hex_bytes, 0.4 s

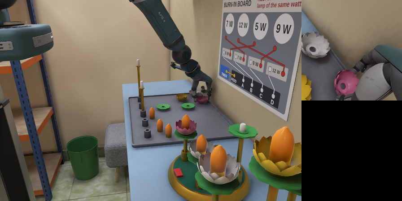R 214 363 954, 0 100 0, 93 0 37, 30, tips 15 16 124, 15 79 126, 6 44 67. Base. Camera 1193, -1 36 93, 100 3 0

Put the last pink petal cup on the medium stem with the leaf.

7D07E679C8007F7807D697F77F37F68008008007FF80E7DB800800800
